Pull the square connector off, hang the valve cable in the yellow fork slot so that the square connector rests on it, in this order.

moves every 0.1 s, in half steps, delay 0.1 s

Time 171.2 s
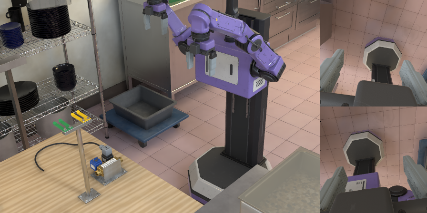C531 R485687745500600500426500568094e487673818 L528691647500600500426500568094e581681694

hold
B503500502
B511500508
B522500517
B533501526
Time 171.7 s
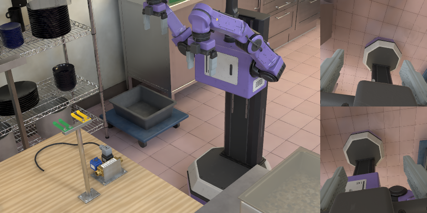C531 R484686741500600499425500566094e483673813 L529690644500600500425500566094e581681691

L498506492 B543501534
R498502492 B553502541
B560502546
B566503551
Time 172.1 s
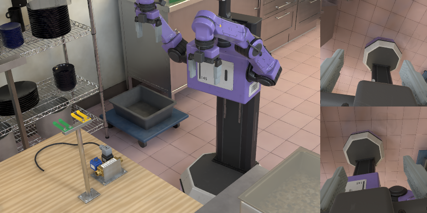C531 R477686718500600500419500559094e472673795 L531691626500600500419500559094e579681680

B569503553
B572504555
R502500498 L502500498 B571504554
B570504553
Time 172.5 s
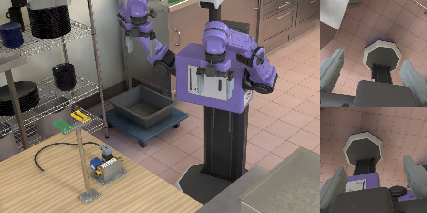C531 R470687680500600500411500546094e455673756 L538691597500600500411500546094e577681659

B565503548
B560503544
B552502539
B544502533
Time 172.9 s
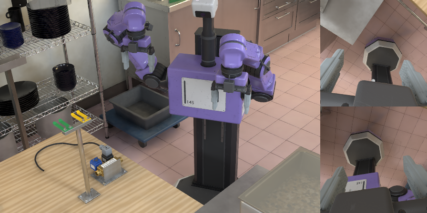C531 R470687645500600500406500533094e444673717 L548691572500600500406500533094e579681638

B533501525
B522501517
R500498508 L498496506 B511501507
hold
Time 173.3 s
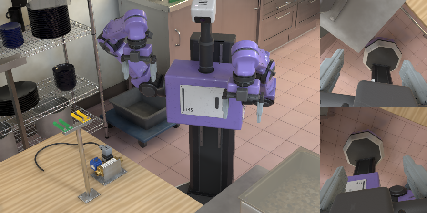C531 R471687628500600500404500527094e440673695 L554692560500600500404500527094e581681627

hold
hold
hold
hold
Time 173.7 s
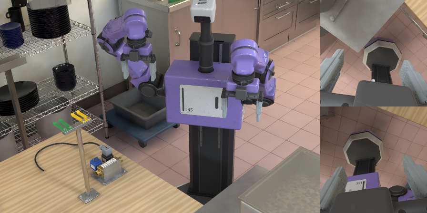C531 R471687629500600500404500527094e439673695 L554691561500600500404500527094e580681626

hold
hold
R492508494500492500500 B500500500
R482520484500484500494
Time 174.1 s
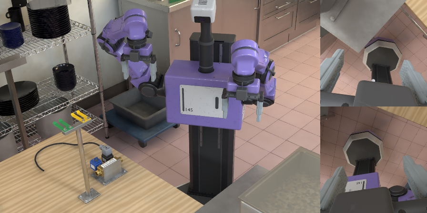C531 R471687629500600500404500527094e439673695 L554691561500600500404500527094e580681626

R466536470500472500500
R453548461500466500490
R445554455500460500500
R443558453500456500488e462544469
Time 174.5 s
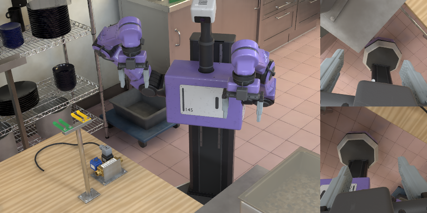C531 R465693623500600500400500510078e434677691 L554691561500600500404500527094e580681626

R443558453500454500500e468538476
R445558453500454500490e474534480
R445558455500454500500e476534480
R445560455498454500492e476540476
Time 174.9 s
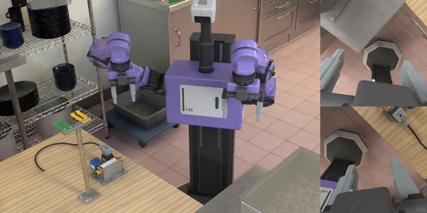C531 R454705614500600501402500478056e427686685 L554691561500600500404500527094e580681626

R445564455498454500500e474544474
R447566455498454500500e476544476
R451568459500456502500e476546474
R455570461500456502500
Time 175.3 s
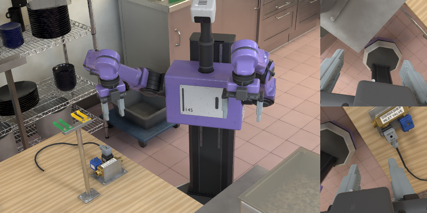C531 R445715607501600500411501455048e424692681 L554691561500600500404500527094e580682626

R462572467500456500500
R466576470498458500497
R476570480498472500497
R484562488498486500497
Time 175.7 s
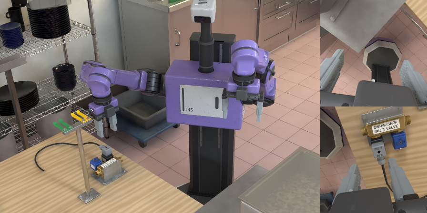C531 R438730600500600500427500432045e419703677 L554691561500600500404500527094e580681626

R494538494
hold
R500502500
hold
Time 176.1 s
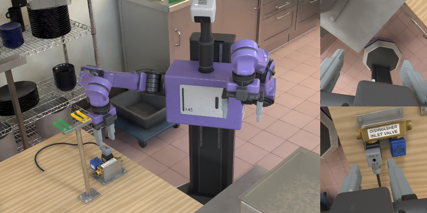C531 R437735599500600500428500430045e417706677 L554691561500600500404500527094e580681626

hold
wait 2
R500516500
R500532500e492522500
R498548500e488530500
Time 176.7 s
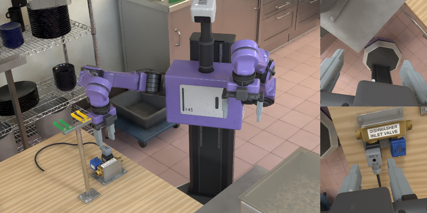C531 R437737599500600500428500430045e417708677 L554691561500600500404500527094e580681626

R498554500e488532502
R498550500e488526502
R500544500500500502500
R500528500
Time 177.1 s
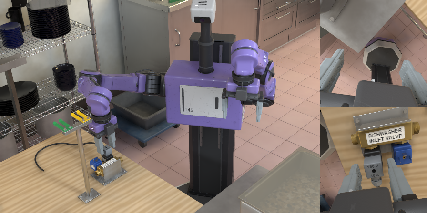C531 R437746599500600500428500430045e414713677 L554691561500600500404500527094e580682626

hold
hold
R502500500500500500460
R502498500500500500460
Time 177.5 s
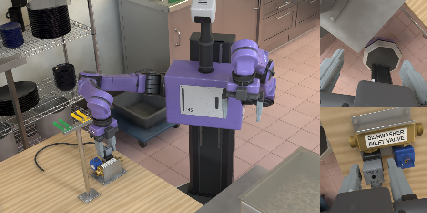C531 R437748599500600500428500431045e414713678 L554691561500600500404500527094e580682626

R500498500500500500460
R500498500500500500490
R500498500500500500490
R500498500500500500490
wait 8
R500492500
R500486500500500498500
R500480500
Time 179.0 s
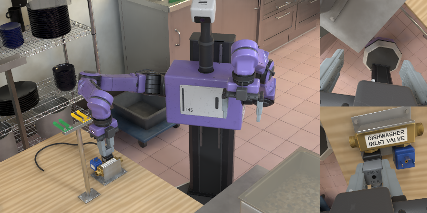C531 R437748599500600500428500431027e414713677 L554691561500600500404500527094e580682626

R500474500
R500468500
R500466500
R498460500498500498500
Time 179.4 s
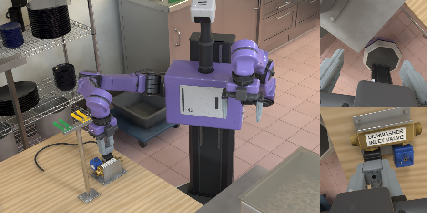C531 R437745599501600500428501431027e415712677 L554691561500600500404500527094e580682626

R496452498494500494500
R490436496486500486500
R484428496476500478500e488504522
R474428494470500472500
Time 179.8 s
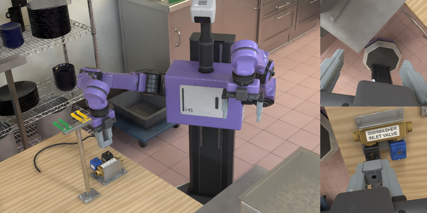C531 R436737599504600497428500430027e415709678 L554691560500600500404500527094e580682626

R466436492468500468500
R460440489466500466500
R458442489466500466500
R462440487466500468500
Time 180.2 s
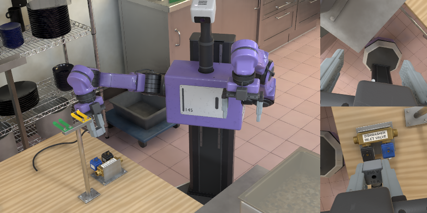C531 R430723597525594475428500430027e411712685 L554691561500600500404500527094e580682626

R466438484466500468500
R470436478466500468500
R474436476466500466500
R476436474466500466500
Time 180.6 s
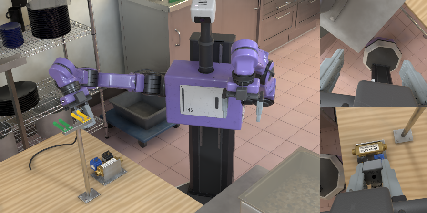C531 R424714595540582459428500430027e410714687 L554691561500600500404500527094e580682626

R480438474466502466500e494516498
R482438474466502466500
R482440474466500468500
R484438472466500468500
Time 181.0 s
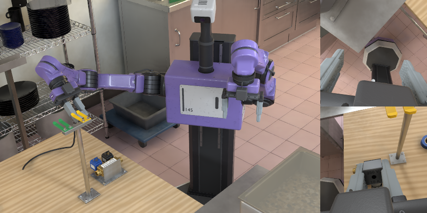C531 R420702590555562444428500430027e410716687 L554691561500600500404500527094e580681626

R486440472466500468500
R486440472466500466500
R486444472466500466500
R488446474468500466500
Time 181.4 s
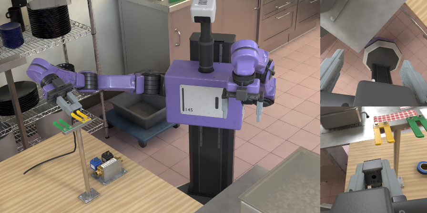C531 R417692585565537434428500430027e410718686 L554691561500600500404500527094e580681626

R490450474470500470500
R490458480476502476500
R492470484482502482500
R494484492490502488500
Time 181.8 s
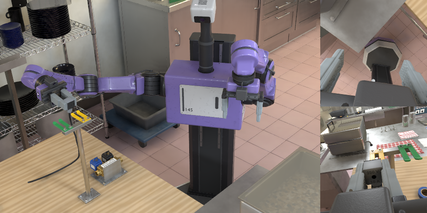C531 R415683581570512429429500430027e410720683 L554691561500600500404500527094e580681626

hold
hold
hold
hold
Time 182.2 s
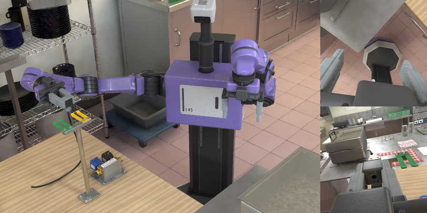C531 R414681580569505428428501431027e410721683 L554691561500600500404500527094e580681626

hold
R502500500
R504500500
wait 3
R506490496498500498500
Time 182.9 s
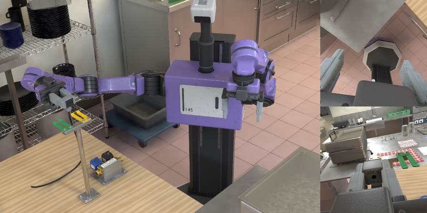C531 R415681580569505428428501431027e410721683 L554691561500600500404500527094e580681626

R514482488496498496500
R522474480494498496500
R526476476494500496500
R528482474
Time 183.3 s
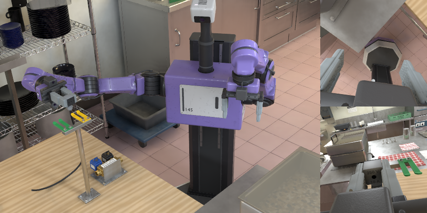C531 R417678577570502429429501430027e411720681 L554691561500600500404500527094e580681626

R528488474e510500478
R530494472
R530498470500500500500
R530506470
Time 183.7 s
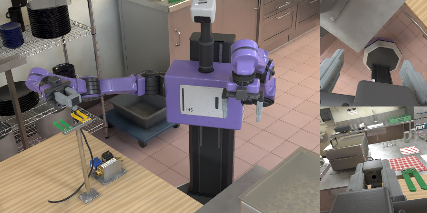C531 R422676572570501428428500430027e412719677 L554691561500600500404500527094e580681626

R526510474
R518516484
R508520492
R502516498
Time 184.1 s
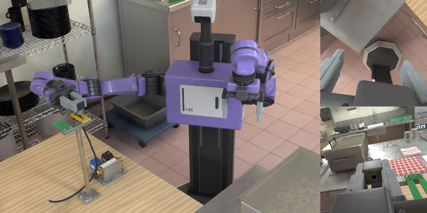C531 R426678568570501428428500430027e414720675 L554691561500600500404500527094e580681626

hold
hold
hold
R502500500500500500535
hold
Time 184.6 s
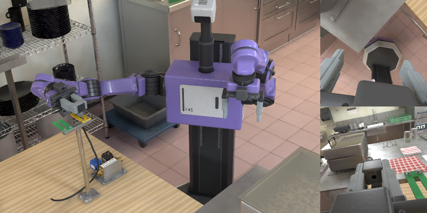C531 R426679568570501428428500430027e413721675 L554691561500600500404500527094e580681626

R500500500
R500500500
R492498508500500500532
R478496522
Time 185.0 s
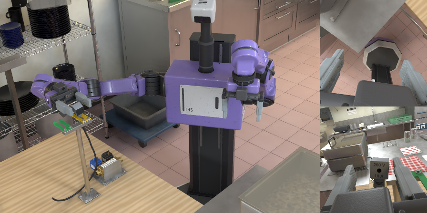C531 R426679568570501428428500430093e413721676 L554691561500600500404500527094e580681626

R457494545
R437492565
R425490579
R421488583
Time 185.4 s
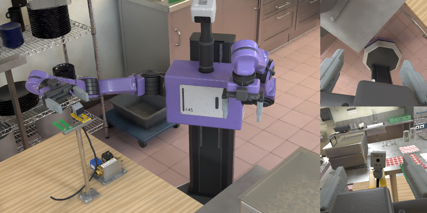C531 R417678578570501428428500430094e410721682 L554691561500600500404500527094e580681626

R429488575
R441492561
R461494541
hold
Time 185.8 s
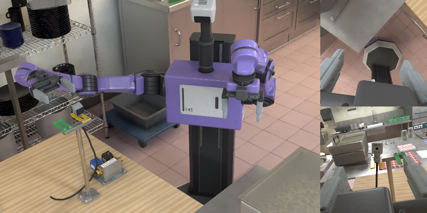C531 R406677589570501428428500430094e409721686 L554691561500600500404500527094e580681626

hold
R502500500
hold
hold
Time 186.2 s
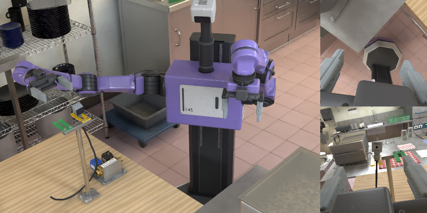C531 R405676590570501428428500430094e409720687 L554691561500600500404500527094e580681626

hold
hold
hold
hold
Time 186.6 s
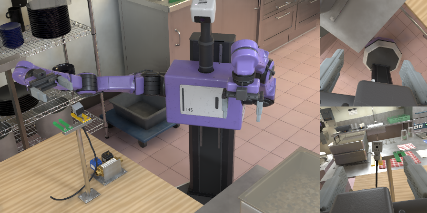C531 R405676590570501428428500430094e409720687 L554691561500600500404500527094e580681626

R500500500
hold
hold
hold
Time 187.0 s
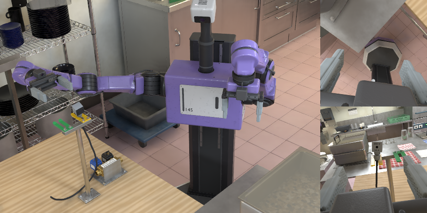C531 R405676590570501428428500430094e409720687 L554691561500600500404500527094e580681626

done
